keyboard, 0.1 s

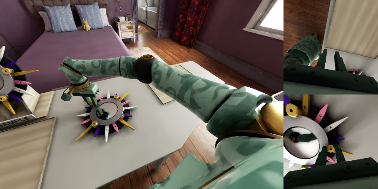R -266 422 344, 0 100 1, -99 0 11, 25. L -382 306 -32, 1 100 -1, -37 1 93, 24. Base. Head -37 46. Camera 469, 0 72 69, 100 0 0

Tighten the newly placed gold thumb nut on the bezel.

R> x10
